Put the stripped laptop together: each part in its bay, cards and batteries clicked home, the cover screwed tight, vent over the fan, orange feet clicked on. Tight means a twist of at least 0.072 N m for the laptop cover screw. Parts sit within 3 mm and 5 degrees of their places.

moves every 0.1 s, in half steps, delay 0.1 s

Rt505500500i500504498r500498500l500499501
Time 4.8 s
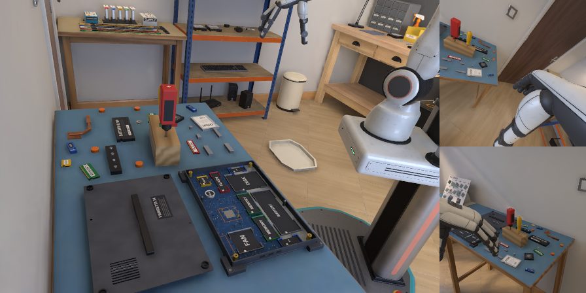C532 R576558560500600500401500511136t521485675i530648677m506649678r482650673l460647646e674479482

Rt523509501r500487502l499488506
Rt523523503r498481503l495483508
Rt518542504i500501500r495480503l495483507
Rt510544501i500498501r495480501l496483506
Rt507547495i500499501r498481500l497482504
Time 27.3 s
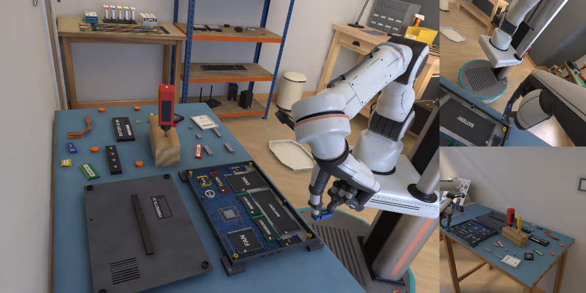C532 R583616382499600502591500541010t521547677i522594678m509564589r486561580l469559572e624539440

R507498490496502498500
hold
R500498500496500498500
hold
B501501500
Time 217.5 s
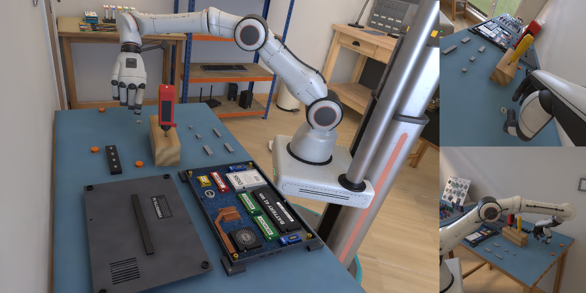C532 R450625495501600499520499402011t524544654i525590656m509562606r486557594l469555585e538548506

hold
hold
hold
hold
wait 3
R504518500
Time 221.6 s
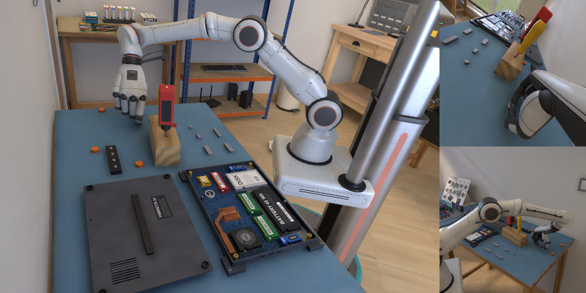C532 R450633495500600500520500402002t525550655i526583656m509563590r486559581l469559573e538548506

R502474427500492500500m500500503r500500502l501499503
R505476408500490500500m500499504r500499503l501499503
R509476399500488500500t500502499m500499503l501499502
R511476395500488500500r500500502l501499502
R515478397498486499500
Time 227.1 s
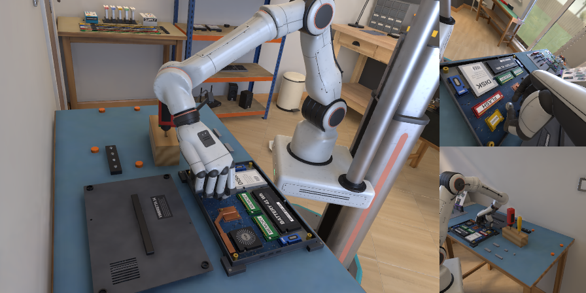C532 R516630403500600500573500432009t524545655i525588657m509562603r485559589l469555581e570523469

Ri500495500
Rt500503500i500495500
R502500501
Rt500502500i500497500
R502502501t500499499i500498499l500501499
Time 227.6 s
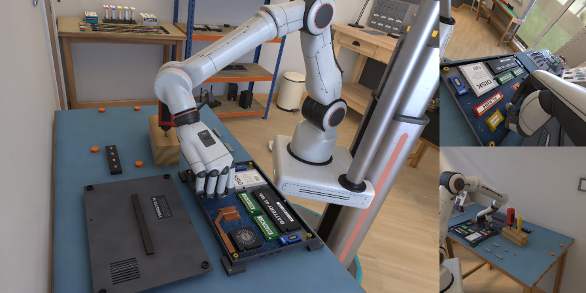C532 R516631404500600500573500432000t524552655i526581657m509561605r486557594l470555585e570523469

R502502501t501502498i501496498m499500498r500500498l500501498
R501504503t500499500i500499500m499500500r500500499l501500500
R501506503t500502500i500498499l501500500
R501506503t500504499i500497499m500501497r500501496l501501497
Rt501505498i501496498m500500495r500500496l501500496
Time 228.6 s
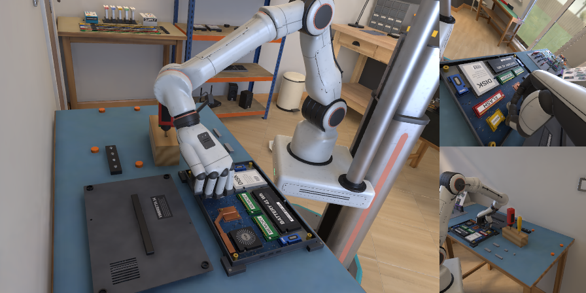C532 R516632404500600500573500432000t525556652i527575654m509562597r486557586l471557578e569523469

R501520503i499502502m500501496l500501497
R501528503t500499501i499503502m500501498r499502498l500501499
R501536503m500501501r499501501l500500501
R501544503500498500500t500501502i499501503
R501546503t500503502i499500503m500501499r500501499l500500499
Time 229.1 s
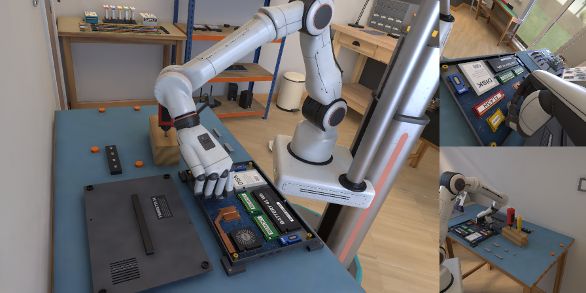C532 R516633403500600500573500432000t525556650i527575651m509563594r486559584l469558576e569524468

Rt500503502m500501497r500501497l500501497
R500536504m500501496
R500520504r500501497l500501498
R500508504
R501502503
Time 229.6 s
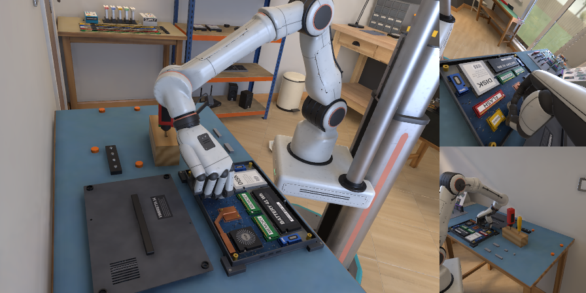C532 R516633403500600500574500432000t525556651i527575652m509564590r486560581l469559573e569524468

R501500503i500499501m500500499r499501499
Ri500500501
Rt501500500i500501501
Rt500499501i499502502m500500501r500500501
Rm500499503r500499502l501499502
R499490497500506500500t500498501i499503502m500500503
R492468489500514500500t500494501i499508502m500499507r500497504l501499502
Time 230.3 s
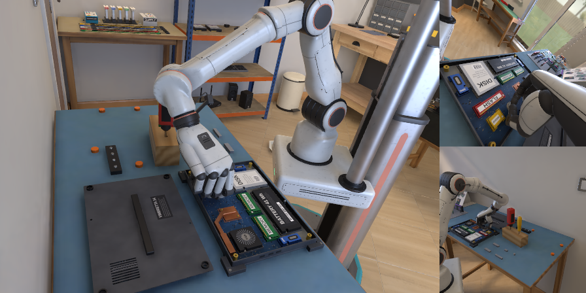C532 R516632404500600500574500432000t525556653i527575654m509563590r485560581l468559573e569524468

R483448480500528500500t500490501i499511501m500496508r500498509l501498507
R475442469500542500500t500489501i499511501m500499510r500499506l501498505
R470450462500552500500m500500507r500499504
R468458461497556501500m500502505r500500503l500500502
R469464464497556501500m500500503l500500502
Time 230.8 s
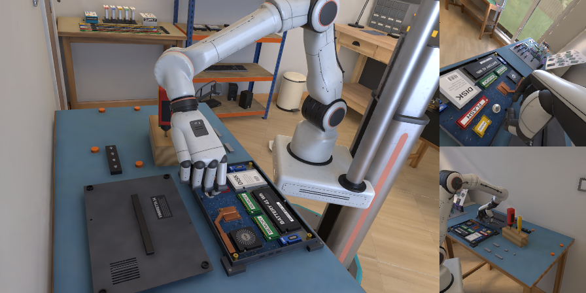C532 R511621397501600501550500414009t525545654i525589657m509561602r486558589l469556580e573521471

R469466464498556504500r500500503l501500502
R469470464498554504500r500500503l501500502
R470472467498554504500l501500502
R470474467498556504500l500500502
R470474467498556504500
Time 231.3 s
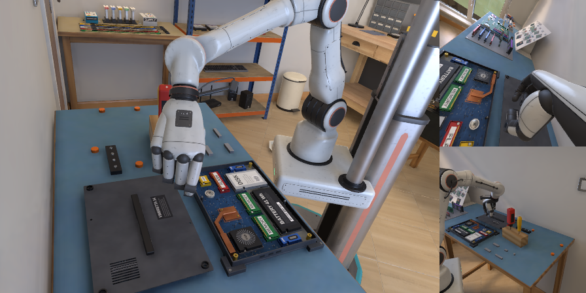C532 R502613387502600501501501400011t525543655i525590657m509561605r486557593l470556583e579518472

R468478466498554504500
R465480467499554502500
R465482467501554503500
R465488468500552504500
R463498472500550504500
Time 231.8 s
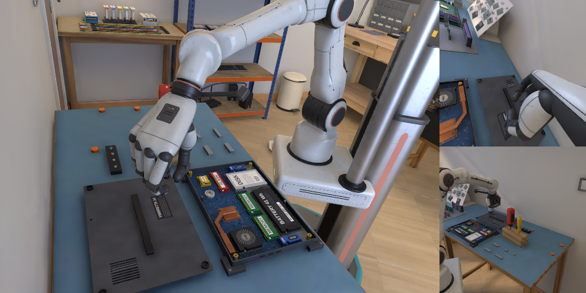C532 R492608378502600501452502413011t525543655i525590657m509561605r486558594l469556584e582517470

R460514477500548504500
R460528482500548504500
R466544492501548503500
R473554500501548503500
R482556504500536504500
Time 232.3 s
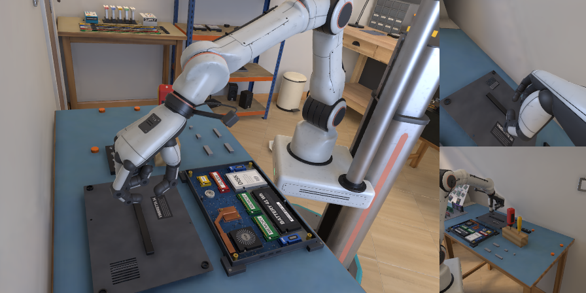C532 R482613372502600500418502443011t525543655i525590657m509561605r486558594l469556584e579521463

R490550506500522504500
R497530505501510503500
hold
hold
hold
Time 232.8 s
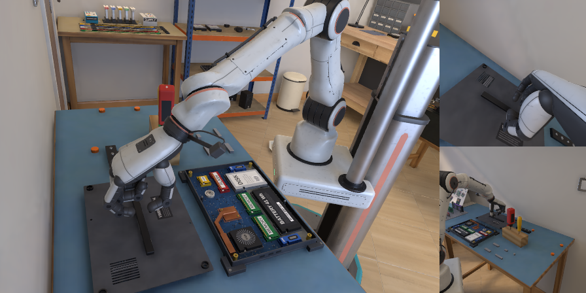C532 R479623373501600500408501460011t525543655i525590657m509561605r486558594l469556584e577523459

R502498501
R502500501
R501514503
R501528503
R501532503
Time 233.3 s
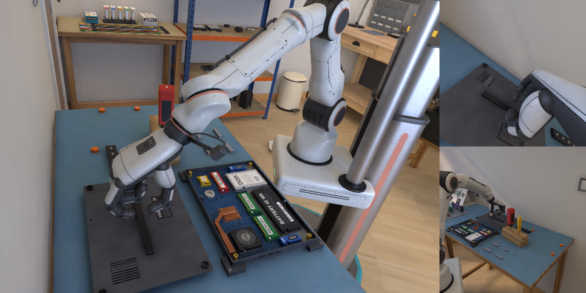C532 R479625373501600500408500460011t525543655i525590657m509561605r486558594l469556584e576523459

R501526503
R501520503
R501514503
R502506501
hold
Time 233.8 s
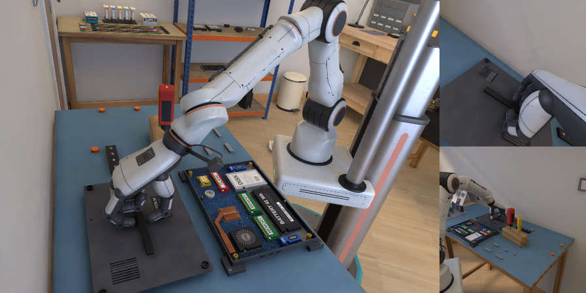C532 R479631373500600500408500460010t525543655i525589656m509561605r486558594l469556584e575525458

Ri499501501
hold
Rt500502500i500499501
Rt500505500i500496501
hold
Rt500504500i500496501
Rt500498500i501496501
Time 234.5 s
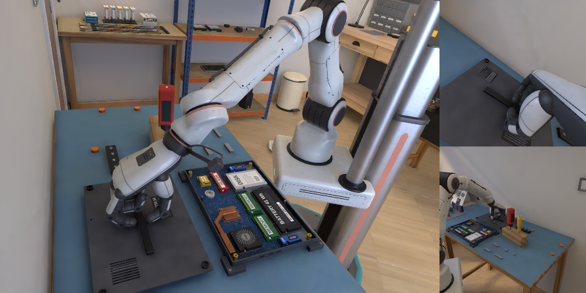C532 R479631373500600499408500460005t525547655i525585656m509561605r486558594l469556584e575525458

Ri501496501
Ri501496501
Rt500503499i500499499
Rt501510496i501494496m500501497r500500497l501500498
Rt502517493i502488493m500500495r500500496l501501496
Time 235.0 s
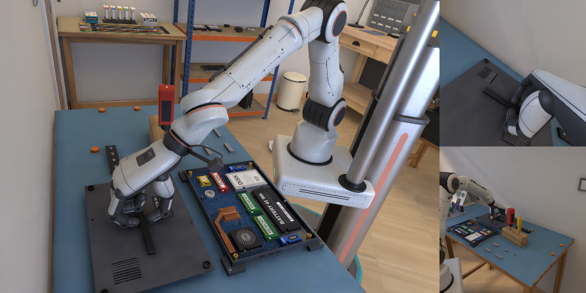C532 R479631373500600500408500460004t525546654i526581656m509561605r486558594l469556584e575525458

Rt502518492i503485492r500500496
Rm500500495r500500496l501501496
Rt501517493i502484492m500500496r500500496l501501497
Rm500500496r500501496l501501497
Rm500500496r500501496l500501497
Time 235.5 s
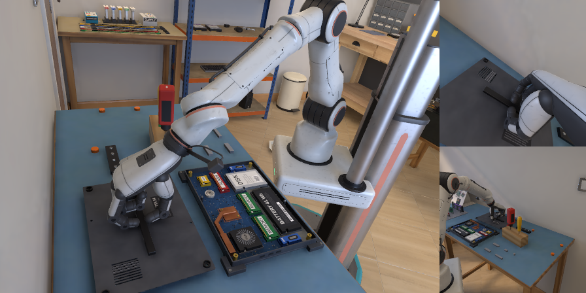C532 R479631373500600500408500460001t524549654i527581655m509562597r486558587l470557578e575525458

R503498504t503517492m500500496r500501496l500501497
R512480508m500500496r500501496l500501497
R527460514m500501496r500501496l500501497
R555452524
R583462536m500502498r499502498
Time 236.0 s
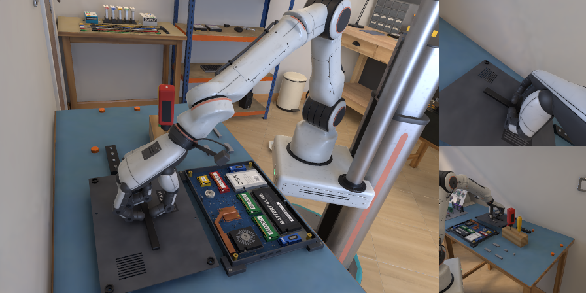C532 R483627375500600500408500460001t524549654i526581656m509562591r486559581l469559573e577523460

R599476544
R604486547
R606492548
R604494547
R604494547
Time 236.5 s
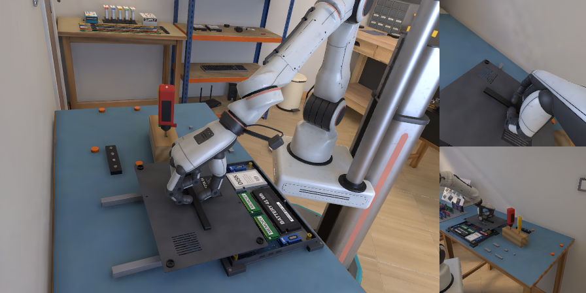C532 R509622386499600499408499460002t524549654i526580656m509564590r485560580l469559573e595513475

R602496546
R597498543
R587504540
R565516531
R544526520
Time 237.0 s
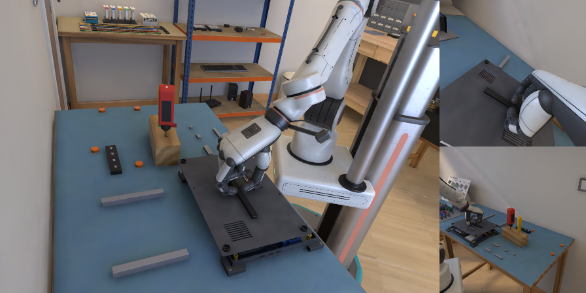C532 R534622397499600499408499460002t524549654i526580656m509564590r485560580l469559573e610510493

R522520509
R507506504501500498500
hold
hold
hold
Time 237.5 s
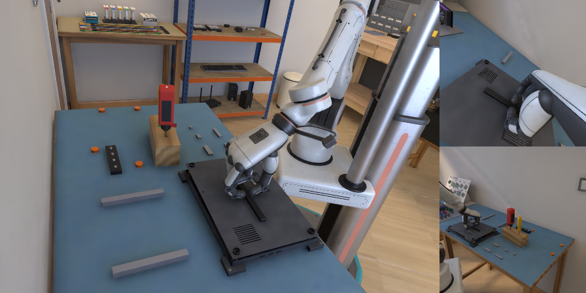C532 R539626399500600500408500460002t524549654i526580656m509564590r485560580l469559573e611510495

hold
hold
R499498502
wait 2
R499504502
R499512502
R499514502
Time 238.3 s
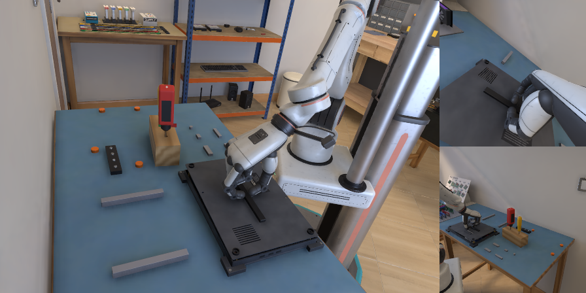C532 R538627399500600500408500460002t524549654i526580656m509564590r485560580l469559573e611510495

R500510500
R500506500
R499506502
R499506502
R501506503
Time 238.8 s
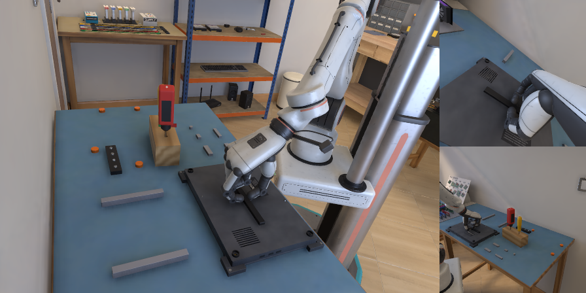C532 R538629399500600499408500460002t524549654i526580656m509564590r485560580l469559573e610510493

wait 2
R501504503t501509497i502492496
R501500503t500500501i500499500
Rt500499500i500501500
R501500503t500498500i499502500
R501498503500498500500t500498499i500502500
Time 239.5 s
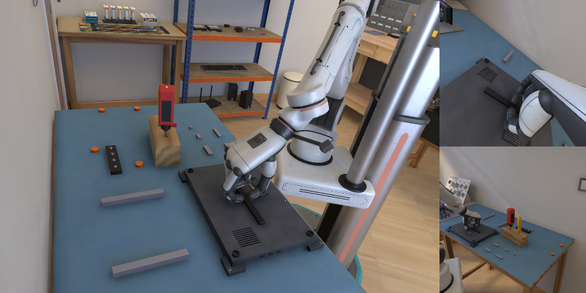C532 R538629399500600500408500460004t524548655i526581656m509564590r485560580l469559573e610510493

R501494503t500497500i499503500
R499486502t500496500i499504500
R499478502t500499500i499504500m500500502r500499501l500499501
R501474503m500499507r500499502l501497504
R501472503i500502500m500497510r500497509l500498504
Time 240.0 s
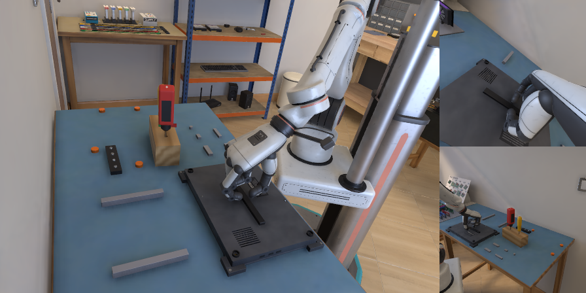C532 R538627399500600500409500459010t524544654i525586656m509564590r485560580l469559573e611510495

R500480500m500498511r501498508l500498508
Rm499500508r500499505l501499506
Rm499500503r500500503l501500504
Rm500501503r500500503l501500502
R496498503t500503501i500498501r500500505l501499503
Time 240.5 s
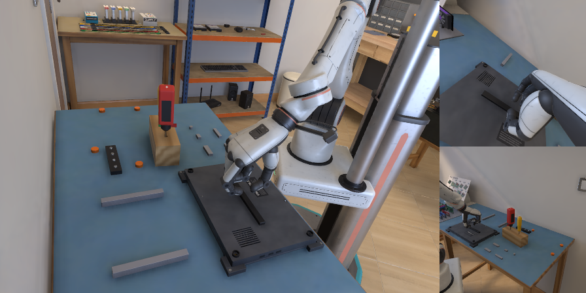C532 R538623399500600500409500459009t524545654i525588656m509562603r486558589l469556582e612511496

R477490506500502500500t501503500i500498500r500500503
R452482507500506500500t501510496i501491496m500500498r500500499l501500499
R427474510500512500500t500500499i500499500m499500501r500500501l500500501
R412472513500518500500t500506498i501493498m500500498r500500498l500501499
R404472516500522500500t499497502i499502502m500500502r500500502l500500501
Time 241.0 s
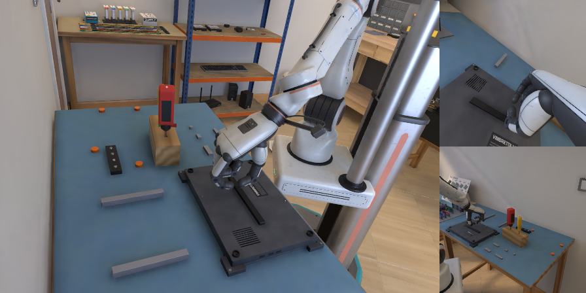C532 R529620400500600500407500463000t525551652i526583654m509562604r486557592l470556583e610510493

R401474519499526502500t500502500i500497499m500500499r500500499l500500499
R397476521501528503500t500497502i499503502m500500502r500500502l500500501
R399478522501530503500
R398482524501530503500
R399486527501528503500
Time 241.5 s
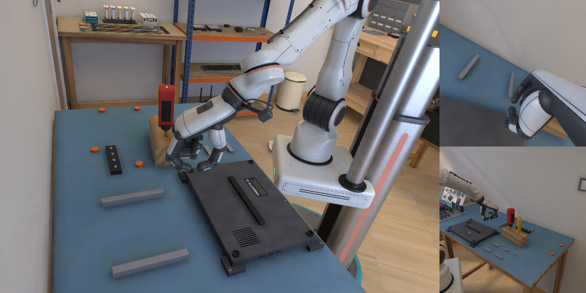C532 R502614404501600499401501486002t524550654i525584657m509562605r486557594l469556584e601511483

R400488529501526503500
R399490531501524503500
R400494532503518504500
R401498535502512505500
R402502537500508504500
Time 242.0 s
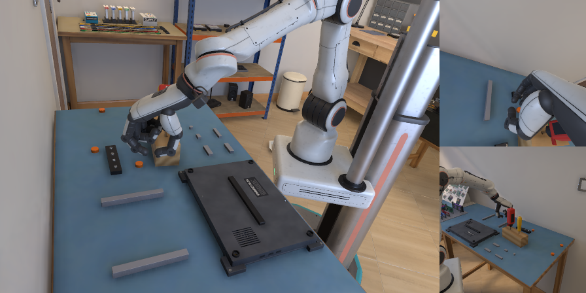C532 R475611412502600500400502508003t524549655i525584657m509562605r486557594l469556585e586515474

R406508539
R420522538
R439536536
R468542524
R489540512
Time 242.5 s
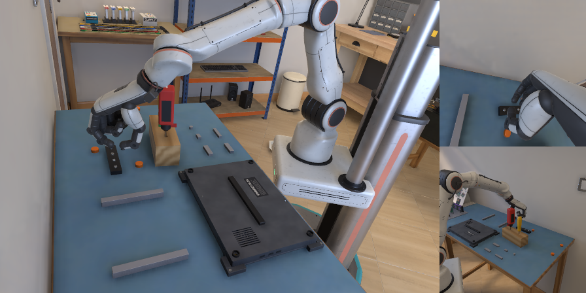C532 R452616422502600500401502512003t524549655i525585657m509562605r486557594l469556585e572521471

R500526504
hold
hold
hold
hold
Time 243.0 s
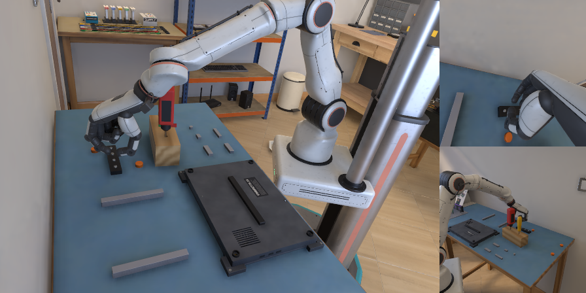C532 R450622423500600500401500512003t524549655i525585657m509562605r486557594l469556585e570522471

hold
hold
R504496502
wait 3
R502520501
R502540501
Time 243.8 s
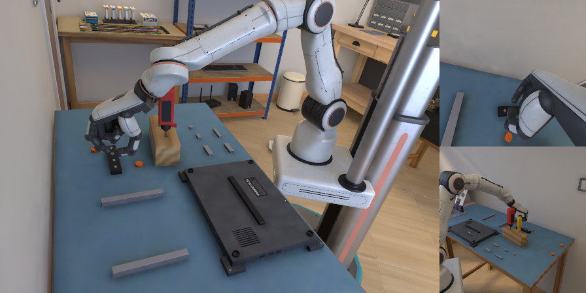C532 R451622423500600500401500512003t524549655i525585657m509562605r486557594l469556585e570522471

R502546501
R502534501
R504524502
R504518502
hold
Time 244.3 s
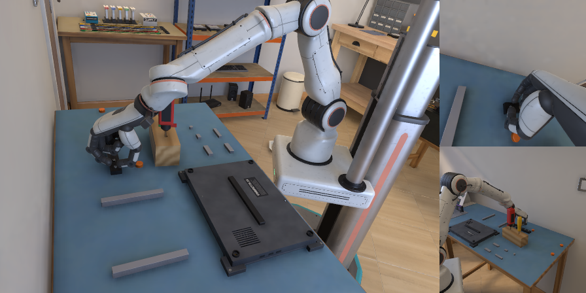C532 R451632423500600500401500512003t524549655i525585657m509562605r486557594l469556585e567524469

hold
hold
R502500501t500506500i501496500
R502496501
Ri501495500
Rt500503500i500496500
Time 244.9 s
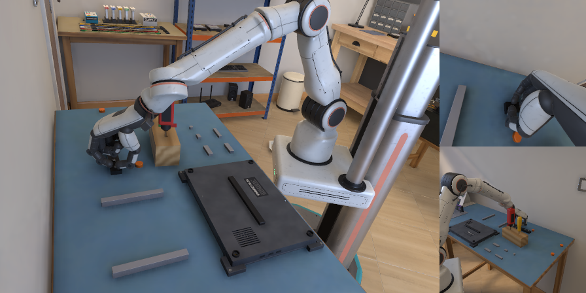C532 R451633423500600500401500512000t524554655i526581656m509562605r486557594l469556585e567524469

Rt500498500i500496500
Ri500495500
Rt500500499i500499500
Rt500504498i500498498m500500499r500500498l501500499
Rt501508497i501496497m500499495r500500496l501500496
